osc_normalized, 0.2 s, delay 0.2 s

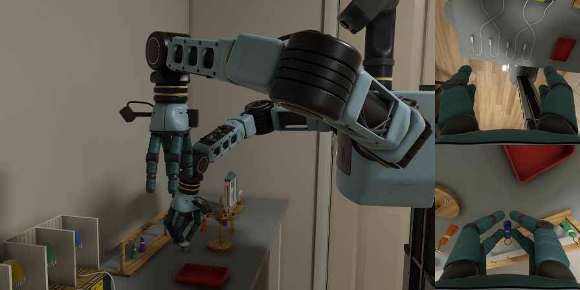R 527 -158 881, 17 -12 -98, 59 81 0, 7, tips 19 -12 131, 19 11 131, -19 12 132, -19 -12 132. L 453 255 1131, 0 0 -100, 0 -100 0, 112, tips 19 66 131, 19 -66 131, -19 -66 131, -19 66 131. Base. Camera 267 1004 1290, 14 -98 -13, -99 -14 1

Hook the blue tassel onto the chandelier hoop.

[-0.156, -0.066, 0.026, 0.003, 0.003, -0.533, 0.87, 0.000, 0.000, 0.000, 0.000, 0.000, 0.000, 0.000, -0.002, -0.008, 0.000, 0.000, 0.000, 0.000, 0.000, 0.000, 0.000, 0.000, 0.000, -1.00, 0.000, 0.000, 0.000, 0.000, 0.000, 0.000, 0.000, 0.000, 0.000, 0.000, 0.000, 0.000, 0.000, 0.000, 0.000]
